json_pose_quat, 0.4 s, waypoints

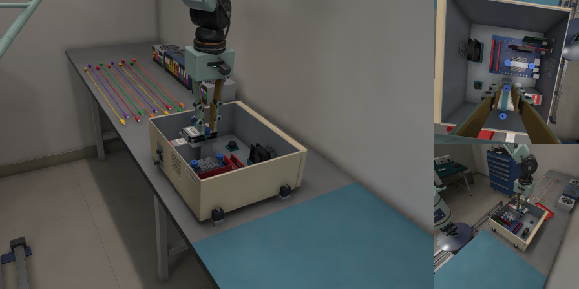R 774 466 969, 0 0 -100, -100 1 0, 28. Base. Camera 283 -414 1512, 44 73 -52, 87 -49 5
{"arm": {"position": [0.774, 0.466, 0.969], "rotation": [0.003, -0.704, 0.711, -0.001], "gripper": 0.028}, "base": [0.000, 0.000, 0.000]}

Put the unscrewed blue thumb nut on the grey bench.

{"arm": {"position": [0.774, 0.466, 0.968], "rotation": [0.002, -0.439, 0.898, -0.002]}}
